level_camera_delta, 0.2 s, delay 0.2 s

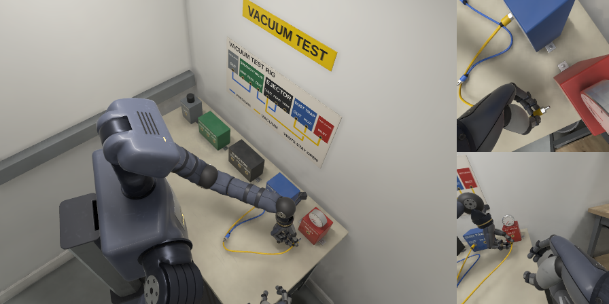R 154 1111 268, -4 67 74, 98 -13 17, 26, tips 15 26 125, 24 67 125, 6 68 125, -10 40 66, -21 39 60. L 261 1185 469, 50 68 -53, 48 -73 -49, 7, tips 15 -34 124, 23 -57 126, 5 -55 125, -10 -43 56, -22 -42 51. Base. Camera 1246, 1 79 61, 100 -1 0

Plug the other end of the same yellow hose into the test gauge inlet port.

R500500500500500500499t500500500i500500500m500499500l500500500 L530504526502499498493t503476491i498513495m500512494r500500500l500500500 B500500500
